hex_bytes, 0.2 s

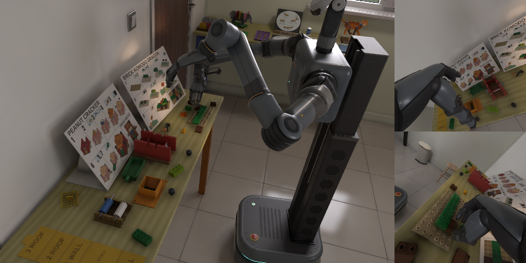R 67 928 1538, -2 100 -4, -33 -4 -94, 28, tips 17 24 123, 25 68 124, 6 69 124, -13 40 66. L 4 554 1046, 0 100 0, 99 0 -12, 96, tips 17 13 122, 29 -106 123, 6 -107 125, -18 -107 121. Camera 977, 4 59 81, 100 -7 0

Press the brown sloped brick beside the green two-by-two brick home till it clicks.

7F380F7C78568227D1C2A80680E7F480481880280081A801800800800800800800800800800000800800800800800800800800800800800800
